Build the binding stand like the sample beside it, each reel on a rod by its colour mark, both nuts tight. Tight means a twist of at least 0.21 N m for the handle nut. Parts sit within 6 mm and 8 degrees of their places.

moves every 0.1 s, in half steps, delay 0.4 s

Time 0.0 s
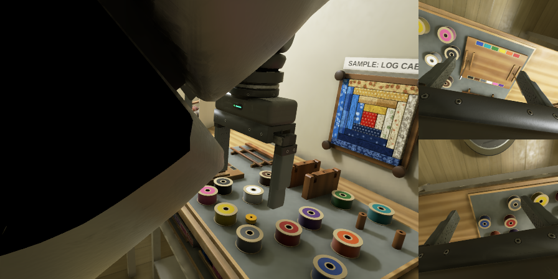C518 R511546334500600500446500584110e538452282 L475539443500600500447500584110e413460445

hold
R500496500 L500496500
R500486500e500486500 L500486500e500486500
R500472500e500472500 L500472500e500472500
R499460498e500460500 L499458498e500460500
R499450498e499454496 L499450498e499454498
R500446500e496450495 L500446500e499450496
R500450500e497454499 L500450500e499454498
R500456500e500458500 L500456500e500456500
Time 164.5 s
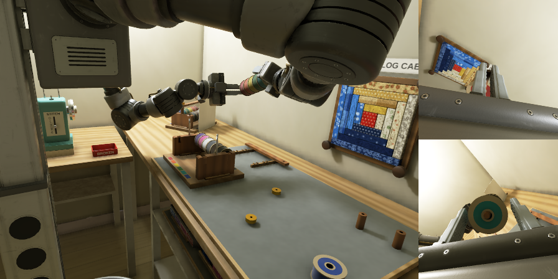C518 R540516453486502599587548511076e532494325 L530531492595500530490406532009e418561502

R521504411478500499500
R517528399466500499500
R516546397459500497500
R515554400459500497500
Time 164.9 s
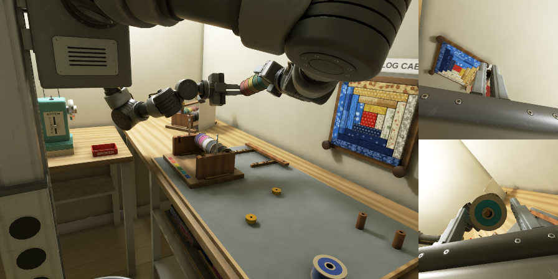C518 R542515449486504599587548510076e531493324 L530531493595500530490406532009e418561502

R513560401459502497500
R513562401457502498500
R513564401457500498500
R513566401459500497500
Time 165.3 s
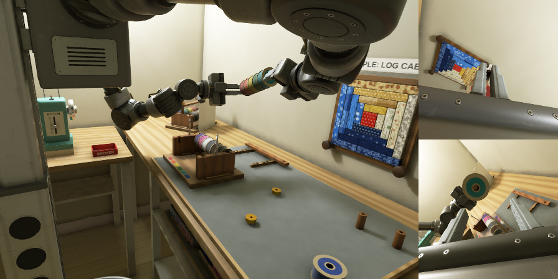C518 R546523426487531594588547497076e521482308 L530531492595500530490406532009e418561502

R511570401459502497500
R512570403457502498500
R512570403457502498500
R512570403456502496500
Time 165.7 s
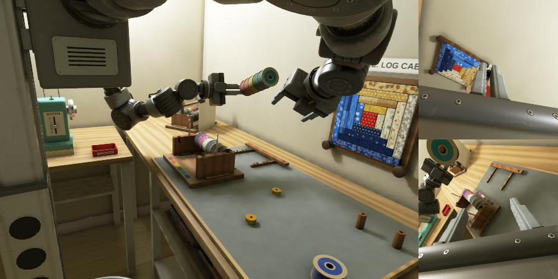C518 R549536406489556582589542483076e515479302 L530531492595500530490406532009e418561502

R510572404456502496500
R510574404459502497500
R510576404459502497500
R510576406456502496500
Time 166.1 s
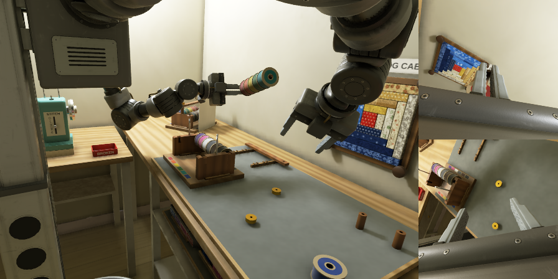C518 R551548388491575565589535471076e514478300 L530531492595500530490406532009e418561502

R509578408456502496500e515506514
R510578412458502495500e521506518
R510580416458504495500
R507578426460504494500
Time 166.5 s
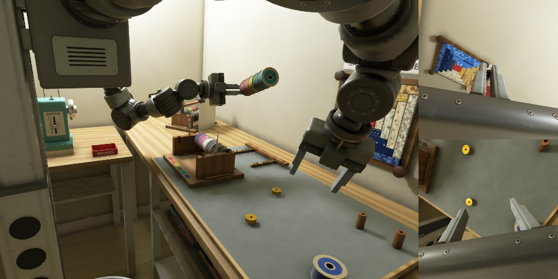C518 R553565366495592538589521460076e514479301 L530531492595500530490406532009e418561502

R505568446468502494500
R502550470478500497500
R500528487487500498500
hold
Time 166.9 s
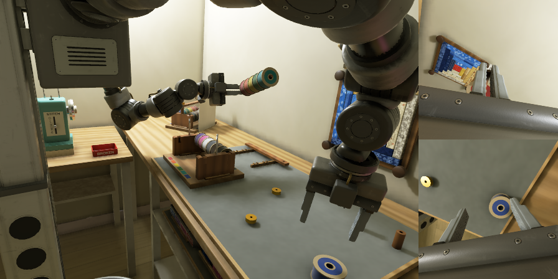C518 R555579351498599513589508455076e517481304 L530531492595500530490406532009e418561502

hold
R500498500
hold
R500514500
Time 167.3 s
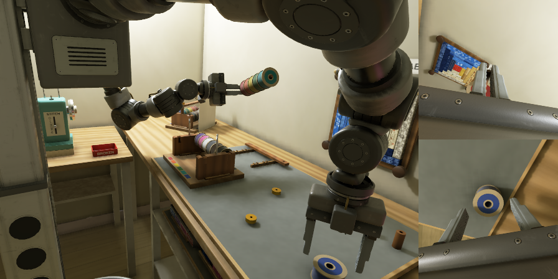C518 R556588345500600500589500454076e521484308 L530531492595500530490406532009e418561502

R500538500
R500552500
R500550500
R498534501502500499470
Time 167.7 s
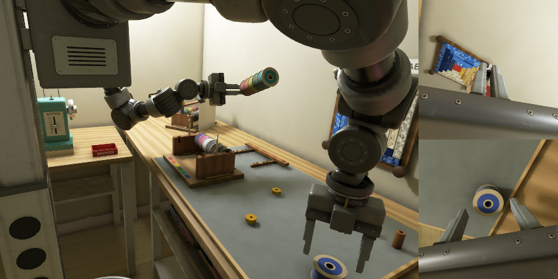C518 R556589345500600500589500454076e521485308 L530531492595500530490406532009e418561502

R498516501
R498504501
hold
hold
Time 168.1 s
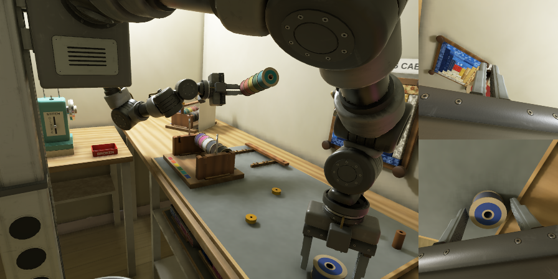C518 R556598345500600500589500454076e523488311 L530531492595500530490406532009e418561502

hold
hold
R501468508504500501500
R498434520514500504500
R495408542523500507500
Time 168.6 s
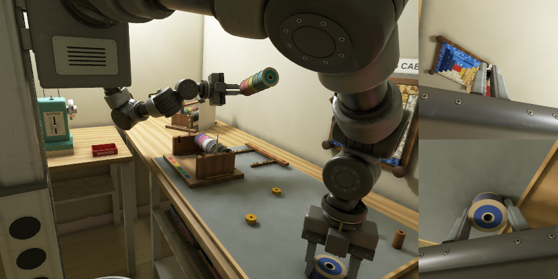C518 R555599345500600500589500454056e523489311 L530531492595500530490406532009e418561502

R492402564531500511500
R491402579534500512500
R492404583534500512500
R491406587534500512500
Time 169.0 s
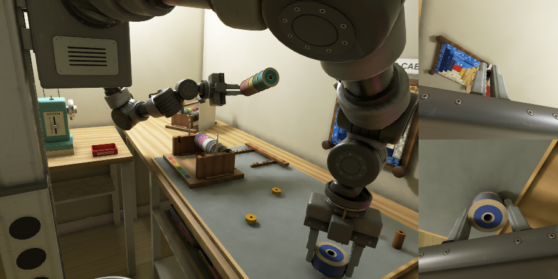C518 R555591347498600506589504454056e522486309 L530531492595500530490406532009e418561502

R492410589534500512500
R491410592535500511500e500482500
R491412592535500511500
R490410594535500511500
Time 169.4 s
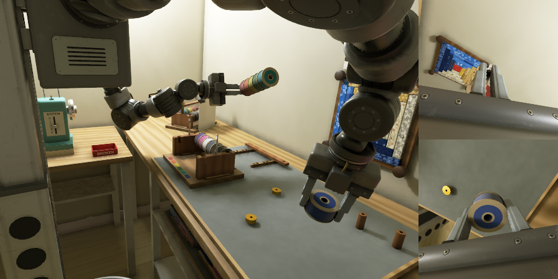C518 R554569365490594532587523457056e518480305 L530531493595500530490406532009e418561502

R490412594535500511500
R490412596535500509500
R490414596535500509500
R489416599535500511500
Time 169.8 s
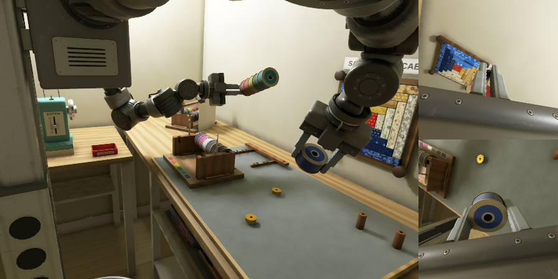C518 R552550384483583553585540465056e519477305 L530531492595500530490406532009e418561502

R489418599535500511500
R490420601535500509500
R488424601535500509500
R486430602535500511500
